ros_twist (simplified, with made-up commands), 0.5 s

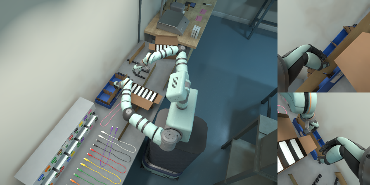R 447 -299 221, 0 0 -100, 98 17 0, 13, tips 13 26 105, 20 52 105, 6 52 106. L 584 -174 107, 13 -4 -99, -97 21 -13, 0, tips 13 -33 104, 20 -45 106, 6 -44 105. Base. Camera 156 661 1348, 15 -56 -81, -95 -31 3

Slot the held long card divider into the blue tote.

right_twist: {linear: {x: 0.000, y: 0.000, z: 0.000}, angular: {x: 0.00, y: 0.00, z: 0.00}}
right_gripper: {position: 0.014}
right_thumb: {thumb_x: 0.000, thumb_y: 0.000, thumb_z: 0.000}
right_index: {index_x: 0.000, index_y: 0.000, index_z: 0.000}
right_middle: {middle_x: 0.000, middle_y: 0.000, middle_z: 0.000}
left_twist: {linear: {x: 0.000, y: -0.002, z: -0.012}, angular: {x: 0.00, y: 0.00, z: 0.00}}
left_gripper: {position: 0.000}
left_thumb: {thumb_x: 0.000, thumb_y: 0.000, thumb_z: 0.000}
left_index: {index_x: 0.000, index_y: 0.000, index_z: 0.000}
left_middle: {middle_x: 0.000, middle_y: 0.000, middle_z: 0.000}
cmd_vel: {linear: {x: 0.000, y: 0.000}, angular: {z: 0.000}}
